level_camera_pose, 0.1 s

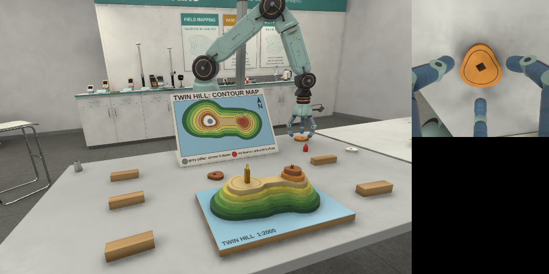R 454 294 971, 1 100 -1, -49 0 -87, 72, tips 0 -44 146, 38 22 146, -38 22 146. Base. Camera 1128, -1 28 96, 100 5 0
R613573493501600499451500413072t500500500i500500500m500500500 B500500500

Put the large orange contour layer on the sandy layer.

R614577492501600499452500412072i501500500m499500500
